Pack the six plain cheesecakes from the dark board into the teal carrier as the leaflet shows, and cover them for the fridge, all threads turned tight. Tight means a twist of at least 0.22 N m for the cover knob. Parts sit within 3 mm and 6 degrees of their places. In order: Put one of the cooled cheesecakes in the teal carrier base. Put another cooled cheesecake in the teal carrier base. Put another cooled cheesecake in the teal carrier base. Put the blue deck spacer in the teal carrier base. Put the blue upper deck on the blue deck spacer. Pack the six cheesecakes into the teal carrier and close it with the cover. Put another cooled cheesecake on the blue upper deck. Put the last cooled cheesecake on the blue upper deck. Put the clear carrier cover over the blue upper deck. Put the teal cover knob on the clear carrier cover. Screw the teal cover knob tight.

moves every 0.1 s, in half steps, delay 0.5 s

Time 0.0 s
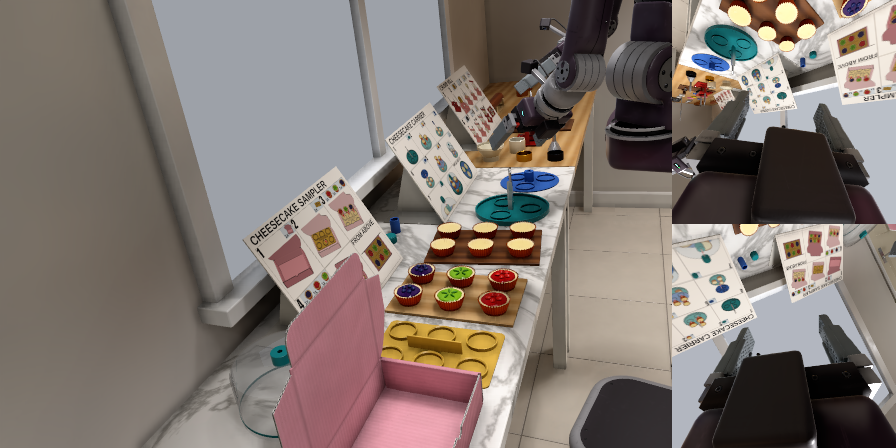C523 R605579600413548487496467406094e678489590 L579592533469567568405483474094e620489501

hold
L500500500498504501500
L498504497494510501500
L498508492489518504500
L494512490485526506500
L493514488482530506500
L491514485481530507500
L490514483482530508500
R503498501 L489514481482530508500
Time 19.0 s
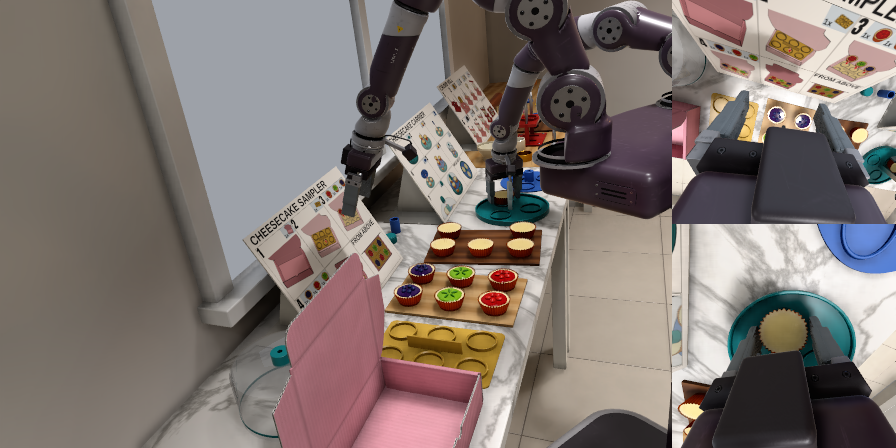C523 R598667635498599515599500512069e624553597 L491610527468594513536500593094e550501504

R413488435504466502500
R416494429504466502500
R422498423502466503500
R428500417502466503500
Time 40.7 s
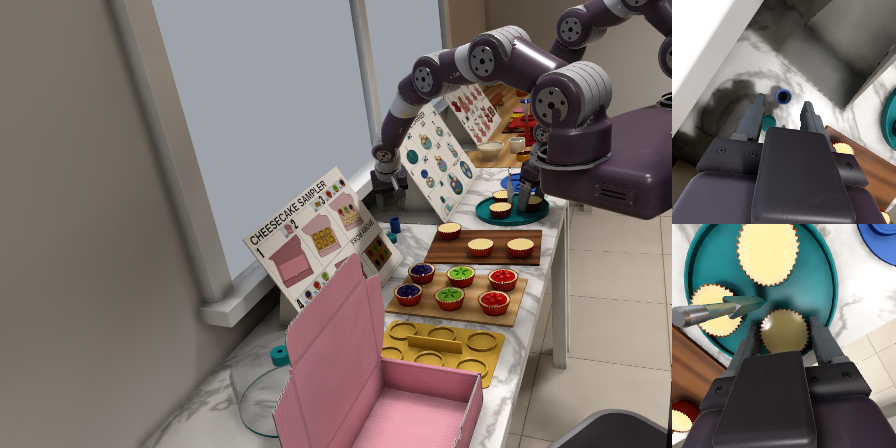C523 R611667618481595524580501560069e637547585 L514649617499588547600500501052e547553547

R535488598503522501500 L502516499
R533490592504526502500 L502504499500500500463
R529492576505530501500
R524494565504534500500e504520526
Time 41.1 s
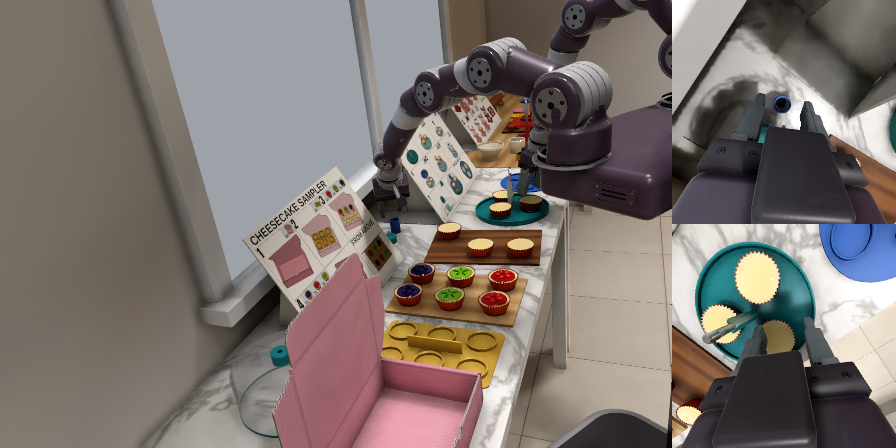C523 R614658627483595526584500554054e640541587 L515658620499588547600500501052e547563550

R524496560502538499500e499522526
R521496559503538501500 L501498497
R520498558504536500500
R520496553503534498500 L501496497
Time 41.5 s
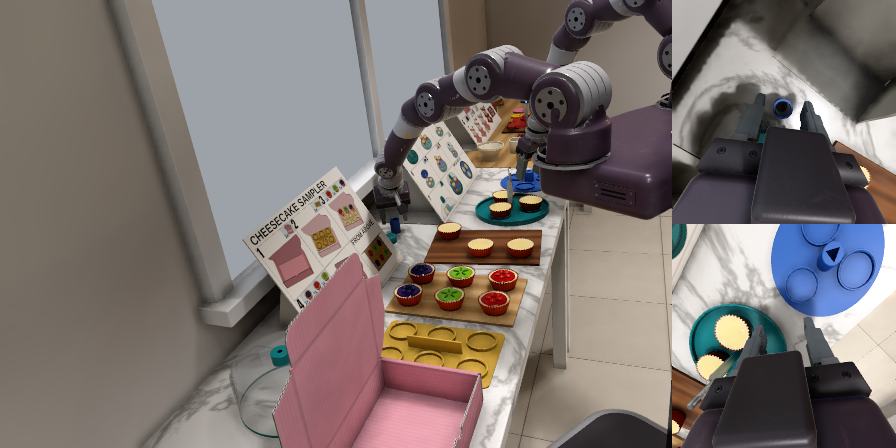C523 R621655648487595530592501539054e646544595 L515662621499588547600500501046e547567550

R517498541503528498500
R512498528504520500500 L501492497
R505496513 L502476496
R502496503 L502460496
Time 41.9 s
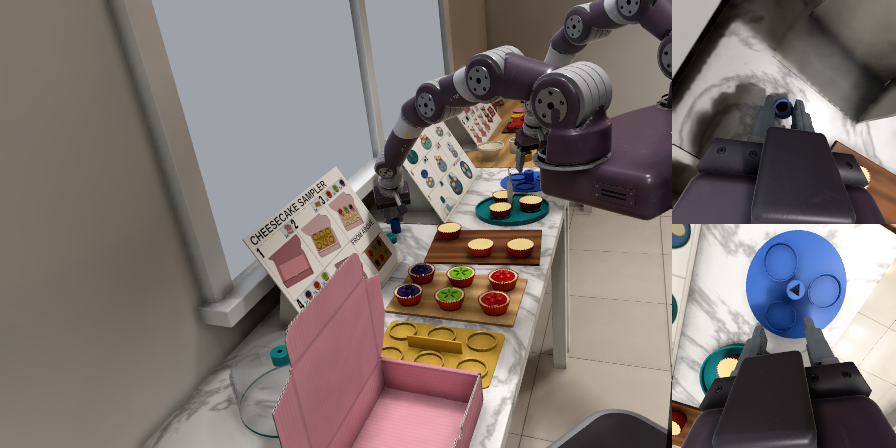C523 R625655662495594533599501513054e647549600 L515662621499588547600500501027e547567550

R502496499500500500500 L502454496
R501498497 L501458497
L502474499
hold
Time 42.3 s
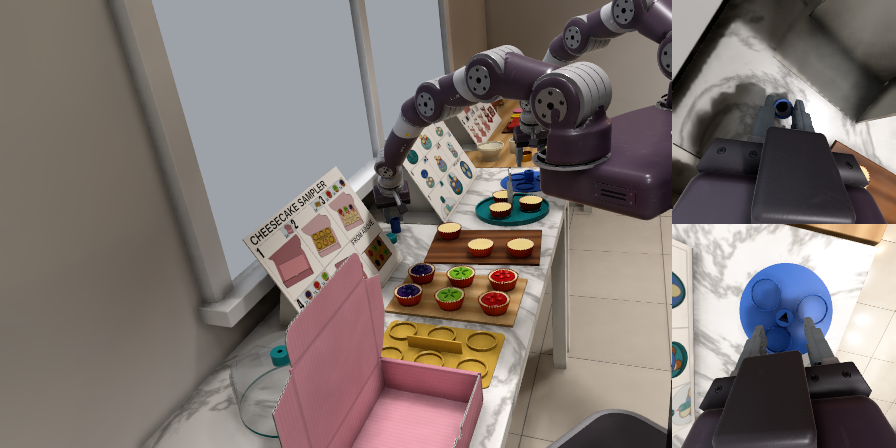C523 R629655671503594535600500492054e647555602 L515662621499588547600500501027e547567550

hold
L501498497
hold
hold
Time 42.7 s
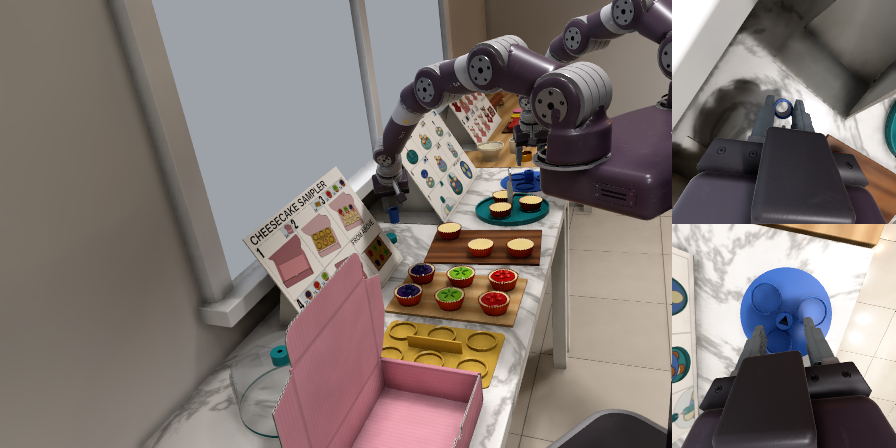C523 R629654672503594535600500491054e647555603 L515653621499588547600500501027e547558549

L501496495
hold
hold
hold
R501514506 L516484488
